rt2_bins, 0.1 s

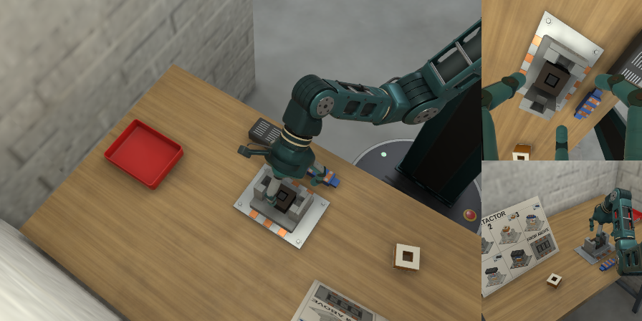R 535 -211 113, 0 0 -100, -99 -14 0, 101, tips 0 -62 153, 50 29 152, -50 29 153. Base. Camera 882 36 1047, -30 -34 -89, -68 73 -5

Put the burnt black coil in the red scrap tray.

0 128 128 121 128 128 128 81 128 128 128 128 128 128 128 128 128 128 128 128
